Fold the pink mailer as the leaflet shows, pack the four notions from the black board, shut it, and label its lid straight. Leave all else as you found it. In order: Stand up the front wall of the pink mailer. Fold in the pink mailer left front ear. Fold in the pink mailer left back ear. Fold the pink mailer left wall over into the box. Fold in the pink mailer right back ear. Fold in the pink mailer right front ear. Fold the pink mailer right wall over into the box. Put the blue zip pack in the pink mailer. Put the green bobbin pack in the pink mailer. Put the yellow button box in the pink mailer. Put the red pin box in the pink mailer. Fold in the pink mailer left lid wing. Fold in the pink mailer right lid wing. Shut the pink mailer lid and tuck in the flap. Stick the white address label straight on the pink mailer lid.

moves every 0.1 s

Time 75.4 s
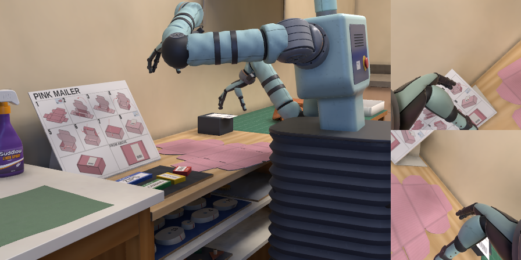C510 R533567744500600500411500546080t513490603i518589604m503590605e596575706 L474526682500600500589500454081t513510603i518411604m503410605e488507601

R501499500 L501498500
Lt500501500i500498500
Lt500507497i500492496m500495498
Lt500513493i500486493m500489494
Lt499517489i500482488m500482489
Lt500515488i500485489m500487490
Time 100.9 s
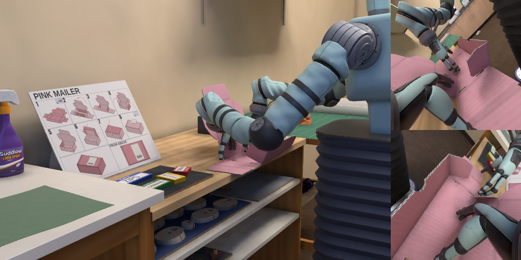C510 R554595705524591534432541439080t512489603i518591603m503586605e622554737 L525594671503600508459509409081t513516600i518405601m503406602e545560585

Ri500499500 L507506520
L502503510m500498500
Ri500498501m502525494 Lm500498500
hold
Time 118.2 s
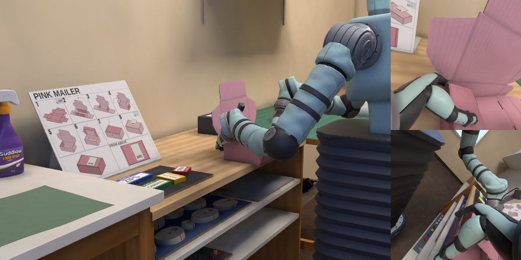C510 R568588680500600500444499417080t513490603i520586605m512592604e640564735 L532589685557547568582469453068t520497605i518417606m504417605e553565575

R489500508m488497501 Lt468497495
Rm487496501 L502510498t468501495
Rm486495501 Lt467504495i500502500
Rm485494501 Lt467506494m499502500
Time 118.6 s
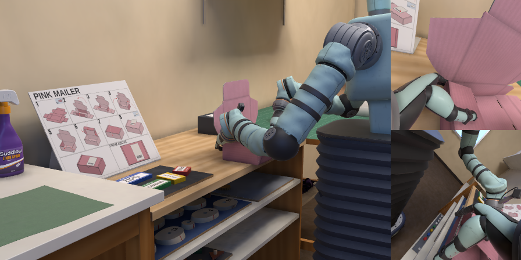C510 R567588680499600500445499417080t514490603i520586605m512592604e639564735 L532589685556547568583469453066t521495605i518417606m504416605e553565575

Rm484494501 Lt466508494
Rm483493502 Lt466508493m499503500
Rt498500500 L502508498501501501500t466509493
Rt499500500m483492501 L503506498505502496500t466508492
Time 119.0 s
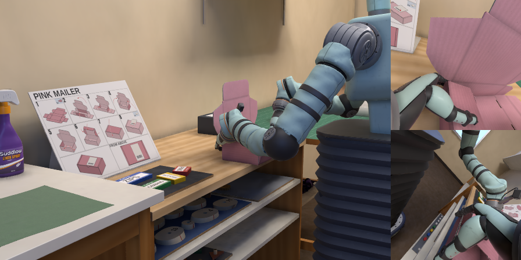C510 R567588680499600499445499417080t513490603i519586605m510591605e639564735 L532589685558544569582468452072t518501605i518417605m503415605e553565575

Rm482491501 L502503497508502493500t467509492m500504501
L500501496508500491500t470507492m500506501
Rm483491501 L500499496507499489500m500507501
L500498496506498488500i499504501m500509501
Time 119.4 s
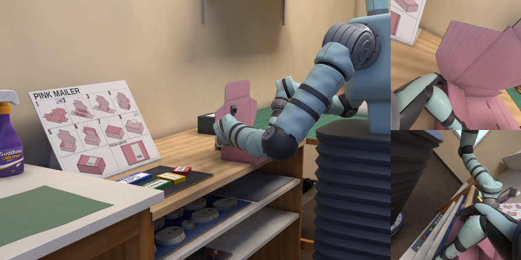C510 R566588681499600500444499417080t512490603i518587605m496585606e639564735 L531587685562527573576459450081t498511600i518417605m503414605e552564574

Rt501500500m490493500 L499497497505498490500t486498496m500509501
Rm495497499 L500498498503499495500t493495499m500509501
Rm497499499 Lt498494500i499501500
Rm498501500 Lt502493502m500511500
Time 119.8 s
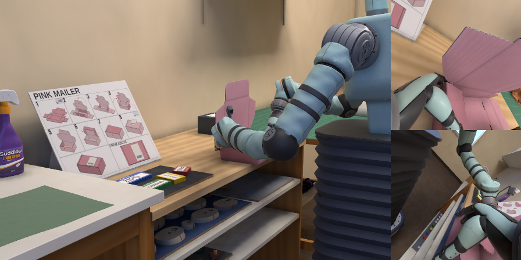C510 R565588681499600500442500418080t513490603i518587605m495583605e639564735 L530586684562520576574456450080t494509599i518419605m503414605e553564573

Rm499502500 Lt506493503
Rm500503500 Lt508493504m501512500
Rt500498499i500504498m500506499 L502501500499501503500t509497503i500497500m501509500
Rm500508498 L502503500498501509500t509499503i500496500
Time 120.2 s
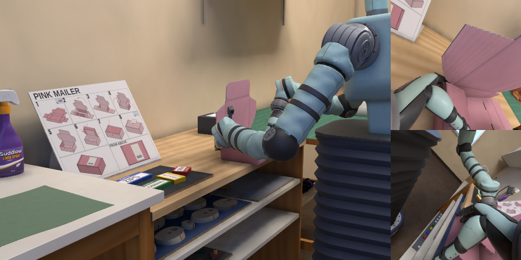C510 R565588681499600500442500419080t513490603i518587605m497585606e639564735 L531587684563522575575457450074t502504603i517418605m504416605e553564573

Rt500498499m500508498 L502505500496501512500t508501502
Rm501508498 L504506500494502513500t507501501i501498500m499507501
L505507500492502513500t505500501m499505501
Rm501506498 L505508500490501512500t503499500m498503501
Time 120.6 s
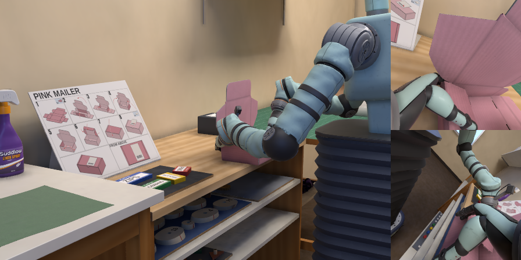C510 R566589682500600500442500419080t513488602i518588605m501591605e639564735 L531590684558542570582469451078t515507604i518412605m504420606e553564573

R504493499m500505498 L504507500492500509500i500502500m498501500
R509482497m500505498e500497504 L503505500496500504500i499503501
R508473497e493492507 L502505499t496495502i499502501m499502500
R500466499501500499500m501501500e482485511 Lt495491503i499504502m500503500
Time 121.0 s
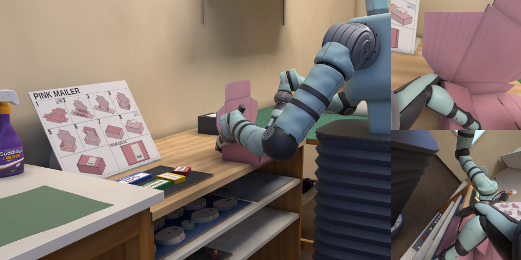C510 R568580681500600500441500419080t513488602i518588605m501596603e638562737 L532591684556549567583471453080t519509604i518413605m503419606e553564574

R487471498503498499500m502497501 Lt494488503i499507502m500504500
R471484495506495500500m502496502
R460495492509493500500 Lt495492502i500503501m500503500
R456499491510492500500 Lt495495501i500501500m500501500
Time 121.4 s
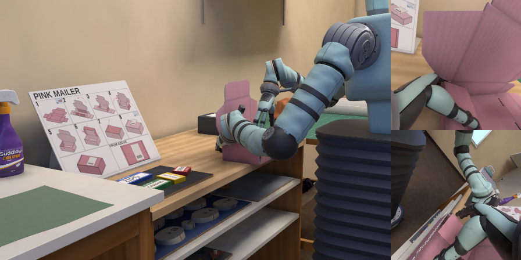C510 R556574679500600509447508416080t513488602i518588605m503592604e621554736 L532591684556549567583470453074t518505605i518417606m503420606e553564574

R466500493507494500500 Lt494498501i500499500
R485499497503497501500 Lt494499500i500498499
R498499500 Lt494499500i500497499m500499500
Lt494496501i500499500m500501500
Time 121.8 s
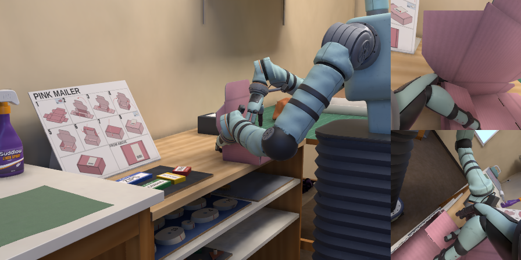C510 R547575678499599516452513413080t513488602i518588605m503592605e613550732 L532591684556549567583470453076t519507604i518416606m504420606e553564574

R501499500 Lt494496501
R501502498500501500500t500503502i500496501m500495501 Lt494498501i500498500m500501500
R501513495500503499500t500504502i500495501m500494501e504510492 Lt494499500m500500499
R500522494499504499500e506515488 Li499499500
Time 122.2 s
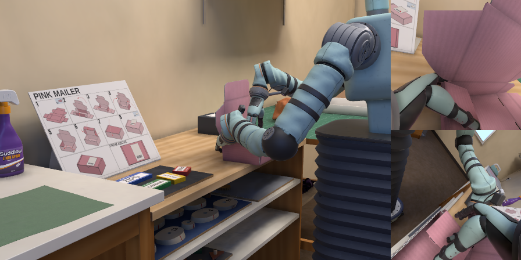C510 R547579676501599515449513415080t513490604i517581607m503587605e613552731 L532591684556549567583470453078t519508604i518415606m504419605e553564574

R499521495t500504501i500500499m500495500e506513490 Lt494496501i499501500m500501500
R499517496t500505501i500502499m500495500 Lt494495501
R499514497t500506501i500505499 Li500502500m500503500
R499510497t499506500m500495500 Li500501500m500503500
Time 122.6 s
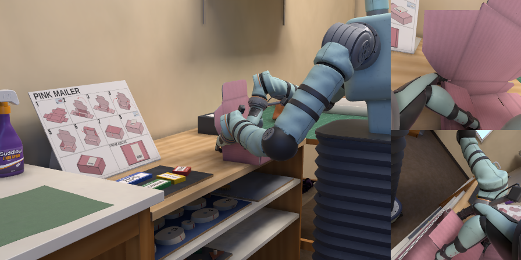C510 R546586674501599514448513415073t513497605i517583606m503582605e615556727 L532591684556549567583470453075t519505605i518416606m504419605e553564574

R499507497m500495500 Lt494498500
R499505497500500501500t500503500m500495500 L501503499500500499500t494499500i500499500m500502500
R500507498497500502500t500504500m500495500 L499502498500501494500
R500509499495500503500t500504500m500495500 L498501497500501491500t494500500i500499500
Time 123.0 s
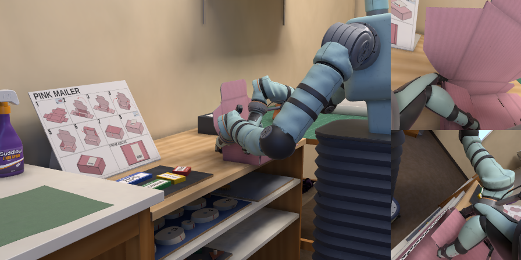C510 R546590673499599512448509415067t513501605i517585605m503576605e617558726 L531591684559545567581465452076t517506605i518416606m504419605e551563574

R500509499494500504500t500504500m500495500
R499508499494499504500t500499500m500495500 L499501499501500498500
R499508498495499504500m500495500
R499507498495500503500m500495500
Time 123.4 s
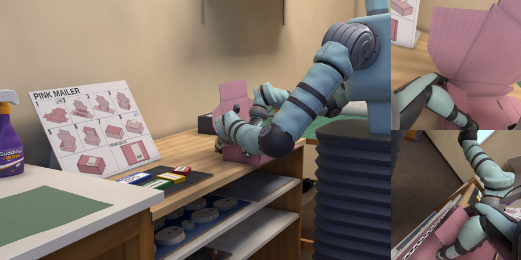C510 R545593672494600504449501414068t513498604i517587605m503571605e621562724 L531591684560543567580463452078t515508604i518415606m504419605e550563574

R499505498495500503500m500495500
R499504498495499504500t500502500m500495500
R499504497494499504500m500495500
R499503497494500503500m500495500 Li500499500
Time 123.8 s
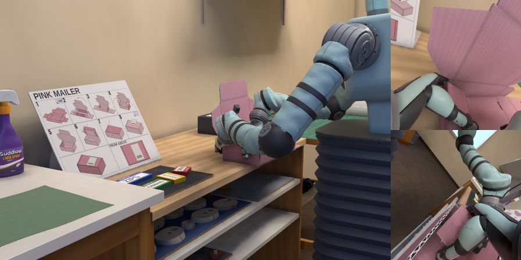C510 R544595671489599496450491414067t513496604i517587605m504565605e624564723 L531591684560543567580463452078t515508604i518415606m504419605e550563574

R500502498495500503500m500495500
R500501498496499503500m500495500
R500500499497499502500m500495500 Li500501500
R501500499498500501500m500495500
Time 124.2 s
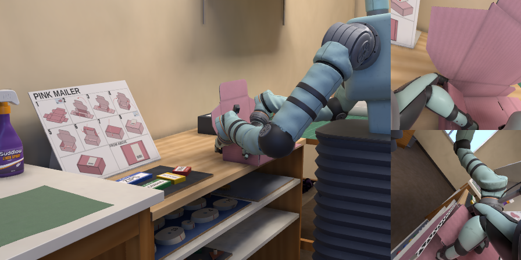C510 R544596670486598490450484415063t513497604i517587605m504559606e626566723 L531591684560543567580463452078t515508604i518415605m504420605e550563574

Rt500506501i500499500m500499499
Rt500523501i500488503m500494498
Rt502540496i500477503m500489495
R500499500t503548490i500472502m500486494
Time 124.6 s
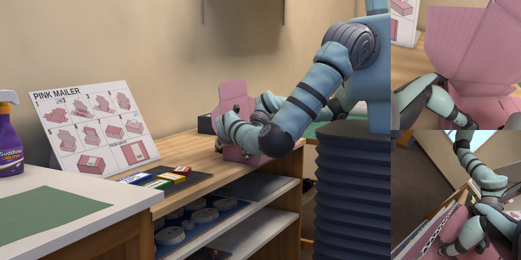C510 R544596670486598489450483415040t514513605i517574608m503556605e626566723 L531591684560543567580462453078t516507604i518415605m504420605e550563574

Rt502544490m501486494
R501499501t502527487i500479493m501475490
Rt502527486i500477489m503464487
Ri500483490m502463485
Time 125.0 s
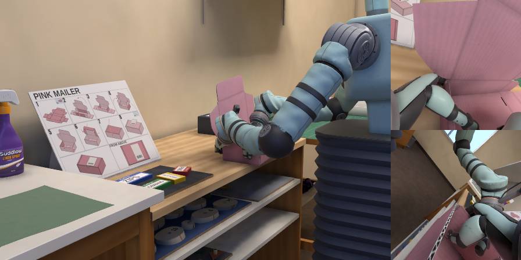C510 R544596670486598489450484415007t514532601i517552604m504551605e626566722 L531591684560543567580462453077t517507604i518415605m504420605e550563574

Ri500489494
Rt503527485m503471481
Rt503526486i500495498m502479488 L500500499500501501500
Rt501520491i499500500m502481489 L501505498500501506500
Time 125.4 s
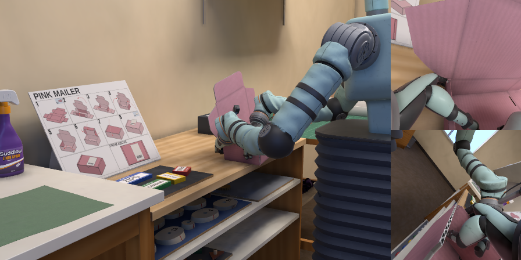C510 R544596670486598489451483415003t514531602i518549602m503545608e626566722 L531591684560544567580463452077t517507605i518415605m504420605e550563574

Rt500514495i500504501m502483491 L501510498500501511500
R502500501t500509497i500505501m502483491 L502512497502501514500
R501502501t500507498i500506502 L504512497505501515500m500495500
R501504502t500506498i500505501m502484491 L505512498505501511500t488494502i500503501m500495501
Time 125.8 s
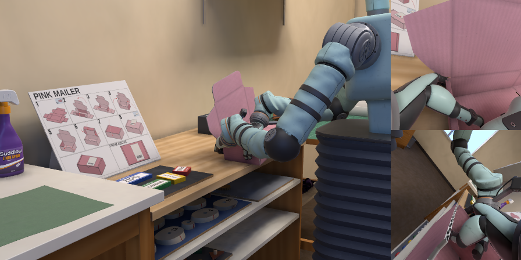C510 R544596670485598489451483415008t513529603i517556604m502545608e626566722 L531593684552552568584479451077t528507604i517415605m504419605e554565573

R501504502t500505498m503484492 L505511499503501506500t486490502i500506501m500504500
R501504502m502485492 L504511499502500504500t484493502i500504501m500506500
R501503502500500500500t499504499i500501500
Lt484494502
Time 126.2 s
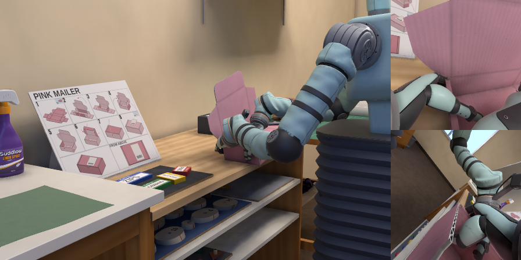C510 R544597670485598489451483415010t513529603i517558604m504545608e626566722 L531593683551553567585481451073t530505604i517417606m504421605e555565573

Rt500504499i500501500 L502510501503500501500t484497501i501501500m500501500
L500505502498499490500t483500501i501500500
L498499503494499478500
L498497503496499483500
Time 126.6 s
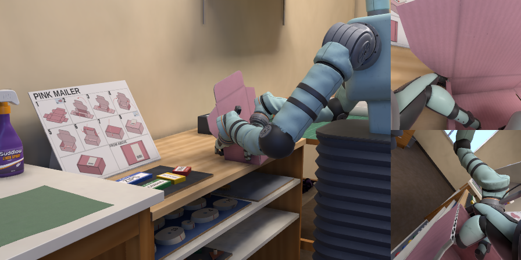C510 R544597670485598489451483415011t513528603i517559604m504544608e626566722 L531593684560547565580461454074t518506605i518417606m504421605e550563575

Rt499503499i500498500 L498498501
Rt499503500 L499499500501500499500t496498500i500499500
L499499499
hold
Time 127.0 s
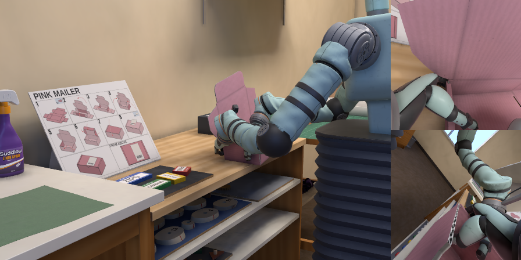C510 R544597670485598489451483415010t513527603i517557604m504544608e627566722 L531592684561545565579459455073t516505605i518416606m504421605e549562576

hold
B500503500
B500514500
B500530500
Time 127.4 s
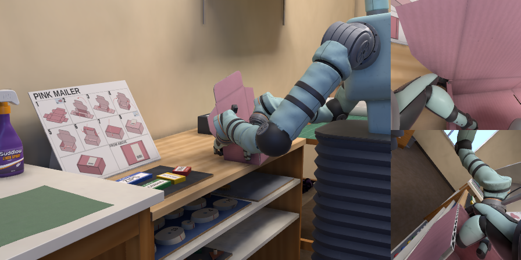C510 R543597668485598488451482415011t513525604i517557604m504542607e625566720 L529592682561546565579459455073t516504605i518416606m504421605e548562574

Rt500505498m500486492 B500543500
B500550500
B499552500
Rm501489493 B499547500
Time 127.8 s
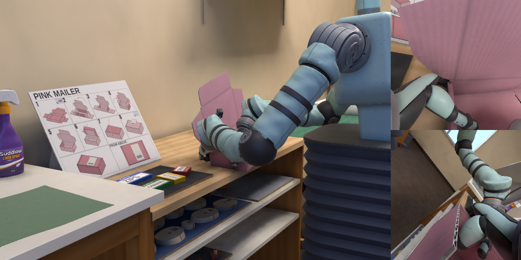C510 R530597647486598489451484415012t513524604i517557604m504541606e614566702 L516592662561544566579459454074t516505605i518416606m504421605e537562556

B500536500
B500521500
hold
hold
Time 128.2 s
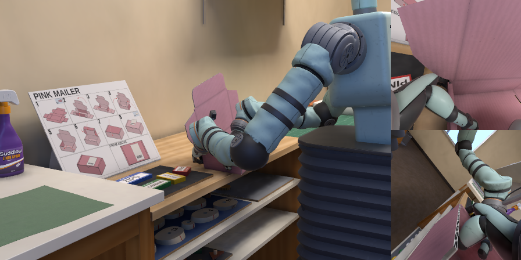C510 R526597641486598489451483415012t512524604i517557604m501541606e609566694 L513592655561545565579459454074t516505605i518416606m504421605e531562548

hold
hold
hold
hold
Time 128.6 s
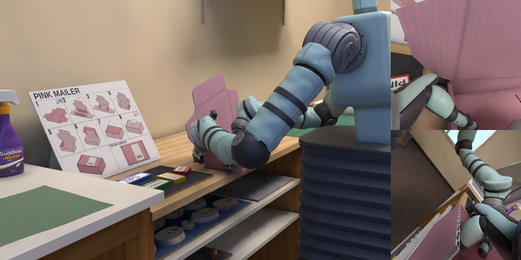C510 R526597641485598489451483415012t512524604i517557604m501541606e609566694 L513592656561545565579459454074t516505605i518416606m504421605e532562547

Rm503487493
hold
hold
hold
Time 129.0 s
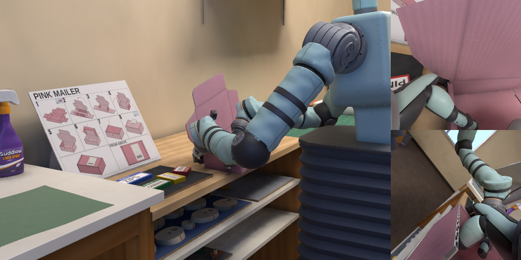C510 R526597642485598489451483415012t512524604i517557604m503541606e609566694 L513592656561545565579459454074t516505605i518416606m504421605e532562547

R501497500t500504499m500493496 L501499500
Rt500501500m500499500
R501497500t500499500i500501500m500501500
Rt500499500i500502500m501502500
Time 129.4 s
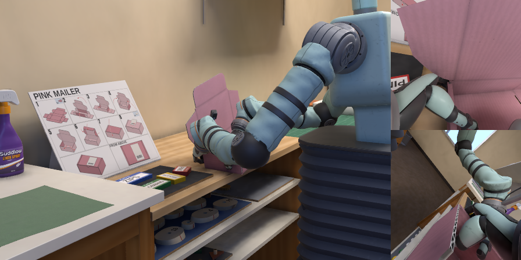C510 R526597642485598489451483415014t512523604i517557604m503543607e609566694 L513592656561545565579459455074t516505605i518416606m504421605e532562547

Rt500498500i500503500m500502499
Rt500497500i500504500m500502499
Rt500492500i500509501m500512500
Rt500487500i500515501m501519498 L499498500500500498500
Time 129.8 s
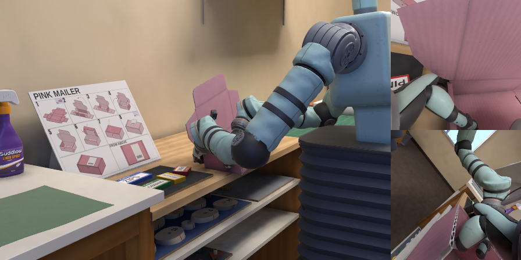C510 R526597642485598489450483415026t512518604i517564605m503549607e609566694 L513592656561545565579458455074t516505605i518416606m504421605e532562547

Rt500482501i500519501m501525499 L494494502498497489500
R501497500t500481501i500520500m501524499 L487489502496495482500t498501500i500499500m500494500
R500485501t500481500i500519497m500523500 L482486493494499484500t499502500
R499470501t501483498i500516495m500521500 L479484482493504490500
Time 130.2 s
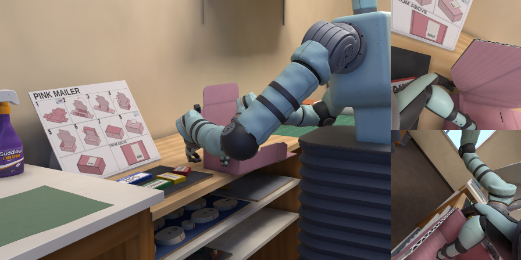C510 R526592642485598489450483415075t512495605i518588604m504579606e608565695 L507587654568535564568439460078t513506605i518415606m504417605e526557549

R500455502t501490498i500509496m500514499 L480480473493505494500
R502447506t500497499i500503499m500507499 L484477469494503497500
R508456518i500498501 L498477465499503504500
R515472532500500499500i500496502e509488525 L512479464504505512500
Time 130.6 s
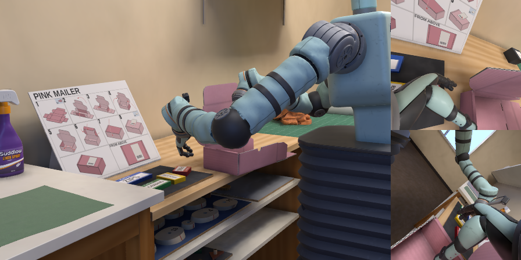C510 R528573648485598489450483415080t513490603i518593602m504589605e604558703 L502579639571539559567438460079t513507604i518415606m504416605e520548540

R524488543500501497500i500495502e523493527 L517483472505511517500
R530499551501502496500e533494529 L517487483502518519500
R531504555501502496500i500498501e537492527 L514491494499523520500
R530506555501502496500e538490525 L511493500497526520500
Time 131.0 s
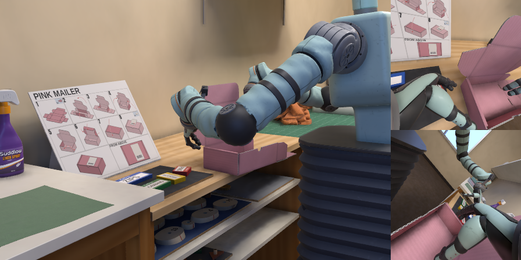C510 R540573670490599491447487416080t513490603i518589604m504589605e618555716 L509574633570559539568459439079t513507604i518415606m504416605e522545531

R530507554501502496500e538489522 L510493501496528520500
R531508554501502496500e537489518 L511493501495528520500
R530510554501502496500e536490513 L512493501495527520500
R528513555501503497500e533491509 L512493501496527521500
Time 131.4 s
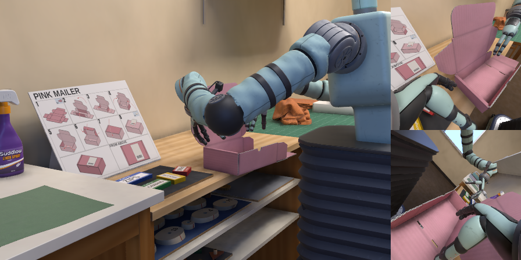C510 R553577694494600492444490418080t513490603i518589604m504589605e635550724 L513573632558582506548472416079t513507604i518415606m504416605e516540537

R527515555501503499500e530493506 L511494500496527521500
R526517554e525495504 L512495502495526520500
R525518554500502499500e520495502 L514495508494524518500
R523517551500503499500e514496502 L516494516493521517500
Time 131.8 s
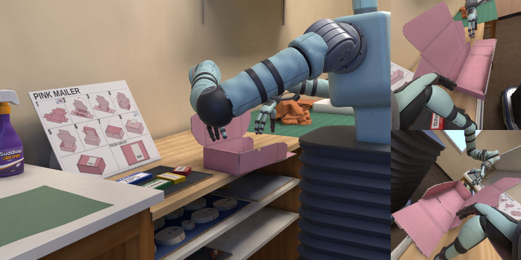C510 R563585718495600492441490420080t513490603i518589604m504589605e647548726 L517572634528594481520475405079t513507604i518415606m504416605e511537545

R515510531 L519495527491516515500
R506503510 L522496538489511514500
L522498545489507513500e497490571
L522503545490505511500e506493569
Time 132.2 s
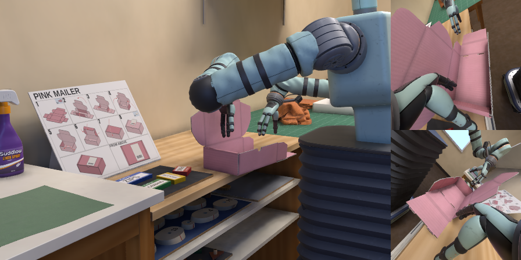C510 R566587723495600492440491421080t513490603i518589604m504589605e649547726 L526571651505593463511462408079t513507604i518415606m504416605e507532571

L516516531493503507500e511504546
L509530515497501503500
L503540504500500501500
L500541499
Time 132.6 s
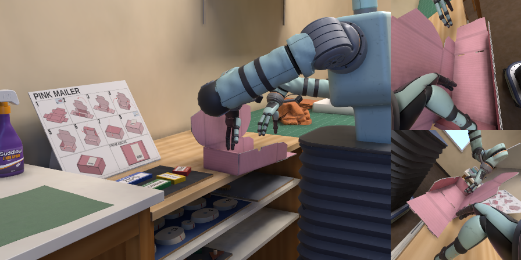C510 R566587723495600493440491421080t513490603i518589604m504589605e649547726 L529585658499590457512458410079t513507604i518415606m504416605e512537584

L500527497
hold
L501500499
hold
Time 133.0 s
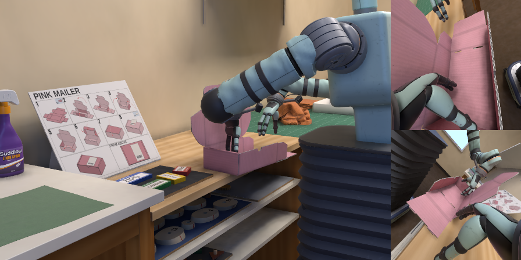C510 R566587723495600493440491421080t513490603i518589604m504589605e649547726 L529590658499591458512458410079t513507604i518415606m504416605e514541583

hold
hold
R500498498 L500499497
R499498498 L500498497
L500498498
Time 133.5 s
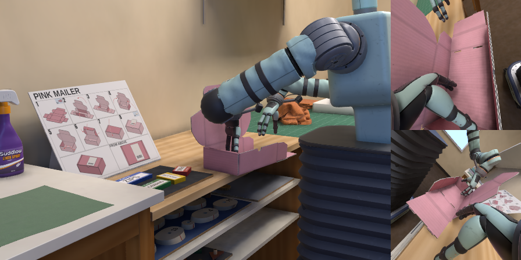C510 R566587723495600493440491421080t513490603i518589604m504589605e649547726 L529590657499591458512458410079t513507604i518415606m504416605e514542583

hold
hold
L504501506503506502500
L508502513506512504500
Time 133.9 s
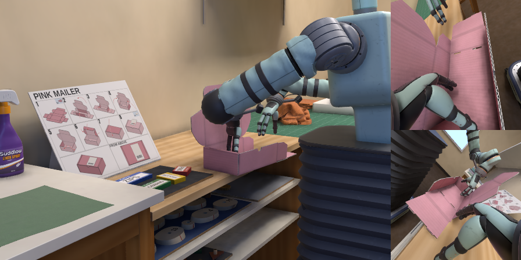C510 R565587723495600493440491421080t513490603i518589604m504589605e649547726 L530591660495592461507461408079t513507604i518415606m504416605e515542583

L510503515506513505500
L510503515506513505500
L510503516507513505500
L510503515507513505500
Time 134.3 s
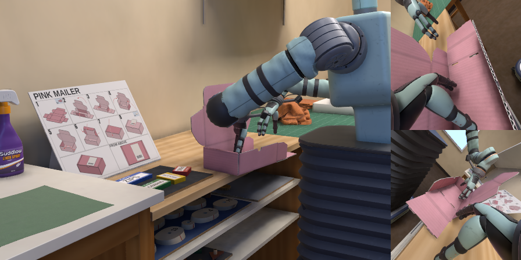C510 R565587723495600493440491421080t513490603i518589604m504589605e649547726 L533593668481594472490470405079t513507604i518415606m504416605e518545587

L510503515507513505500
L508503515507512504500
L502502513504508503500
L495500510
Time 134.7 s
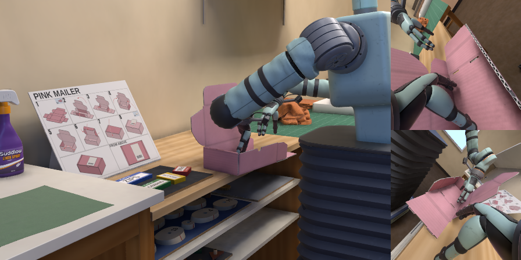C510 R565587723495600493440491421080t513490603i518589604m504589605e649547726 L535595674472594482478476405079t513507604i518415606m504416605e520546590

L491499507
L489499504
L488498502m499499500
L489498502
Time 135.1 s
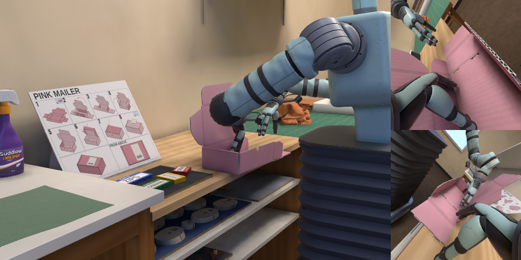C510 R565587723495600493440491421080t513490603i518589604m504589605e649547726 L530595677472594482478476406079t513507604i518415606m504415605e520545592

L491498502
L494498499500499499500
L497497490498494498500
L500495481495489496500
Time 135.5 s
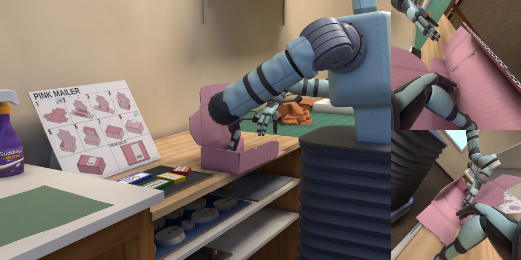C510 R565587723495600493440491421080t513490603i518589604m504589605e649547726 L528594675476595478483474405079t513507604i518415606m503415605e519544591

L501494477494487495500
L500495476494487495500
L500495476493487495500
L500495476493487495500
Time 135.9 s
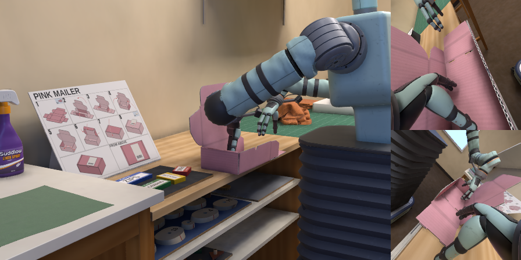C510 R565587723495600493440491421080t513490603i518589604m504589605e649547726 L528592664489593466500465406079t513507604i518415606m503415605e516543586

L500494477493487495500
L500495478494488496500
L499497486496492498500
L500498495
